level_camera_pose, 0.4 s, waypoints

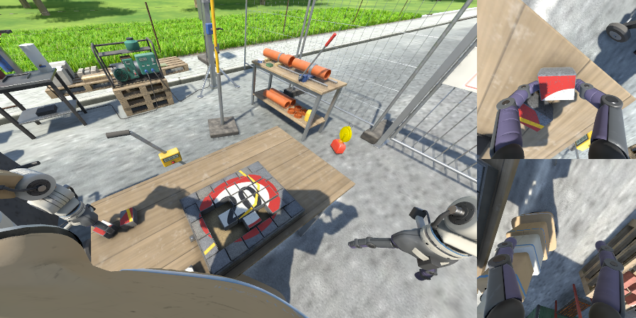R 381 479 92, 0 100 0, 88 0 -47, 126, tips 0 -74 146, 0 74 147. L -530 644 229, -1 100 0, -95 -1 32, 52, tips 0 35 146, 0 -33 146. Base. Camera 1486, 0 73 68, 100 0 0
R595620273500600500588500453126t500500500i500500500 L368661307499600500405499532052t500500500i500500500 B500500500

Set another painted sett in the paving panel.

L368661307499600500405499532037t500486497i500521495
